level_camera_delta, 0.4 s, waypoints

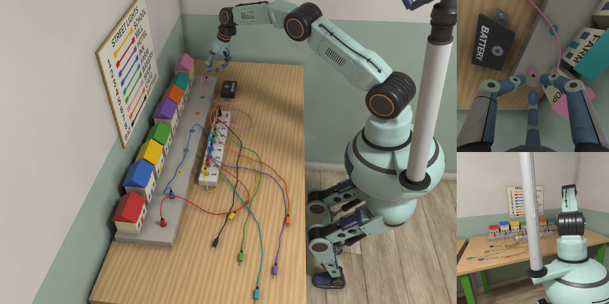R -87 905 1489, -34 94 5, -93 -34 14, 28, tips 0 -22 147, 19 11 146, -19 11 147. Base. Camera 1790, -1 69 72, 100 2 0

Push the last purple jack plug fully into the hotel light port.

R565462359476527481501t500499500i500500500m500500500 B500500500
